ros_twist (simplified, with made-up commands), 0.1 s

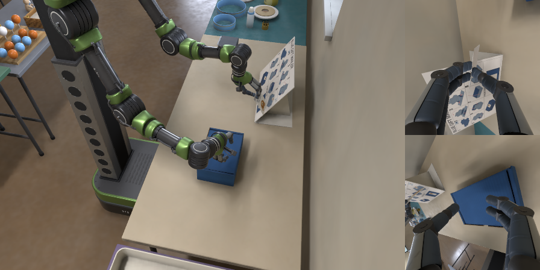R 633 -263 185, 26 50 -83, -28 -78 -56, 48, tips 0 -33 146, 12 32 146, -12 32 146. L 708 53 221, 63 3 -77, -77 15 -62, 0, tips 0 4 144, 12 -7 146, -12 -7 146. Base. Camera 736 -1104 1243, -16 64 -75, 97 23 -1

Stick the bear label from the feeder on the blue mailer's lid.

right_twist: {linear: {x: 0.007, y: -0.015, z: -0.034}, angular: {x: 0.05, y: 0.03, z: -0.08}}
right_gripper: {position: 0.049}
right_thumb: {thumb_x: 0.000, thumb_y: 0.000, thumb_z: 0.000}
right_index: {index_x: 0.000, index_y: 0.000, index_z: 0.000}
right_middle: {middle_x: 0.000, middle_y: 0.000, middle_z: 0.000}
left_twist: {linear: {x: -0.024, y: -0.267, z: 0.042}, angular: {x: 0.29, y: -0.70, z: 0.17}}
left_gripper: {position: 0.001}
left_thumb: {thumb_x: 0.000, thumb_y: 0.000, thumb_z: 0.000}
left_index: {index_x: 0.000, index_y: 0.000, index_z: 0.000}
left_middle: {middle_x: 0.000, middle_y: 0.000, middle_z: 0.000}
cmd_vel: {linear: {x: 0.000, y: 0.000}, angular: {z: 0.00}}
